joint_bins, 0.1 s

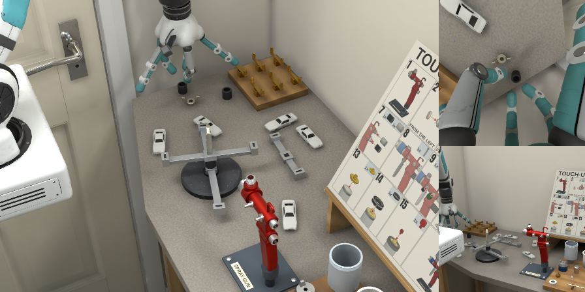R joints -33 39 102 0 39 -56, 511 293 71, -1 -1 -100, 2 100 -1, 35, tips 0 -26 147, 112 -37 129, 15 21 146, -15 20 146, -113 -37 129. Torso joints 759. Base. Camera 68 -989 1030, 28 70 -66, 91 -41 -4

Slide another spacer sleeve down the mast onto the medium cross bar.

127 131 126 128 127 129 56 128 128 128 128 128 128 128 128 128 128 128 128 128 128 128 128 128 128 128
